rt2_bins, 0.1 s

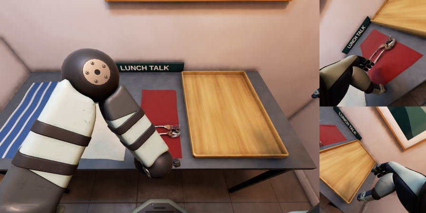R 348 -415 359, -2 0 -100, 100 2 -2, 69, tips 13 -1 105, 18 79 105, 3 81 105, -10 81 102. L 353 25 69, 0 -1 -100, -100 -8 0, 65, tips 13 -3 104, 18 -79 105, 3 -81 105, -11 -80 102. Base. Head 0 53. Camera 127 -1 651, 61 0 -80, 0 -100 0

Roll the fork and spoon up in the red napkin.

0 135 140 115 128 129 130 95 128 131 128 128 125 128 128 125 128 128 125 128 129 129 129 129 130 125 95 128 125 128 128 131 128 128 131 128 128 131 128 128 128 128 128 128
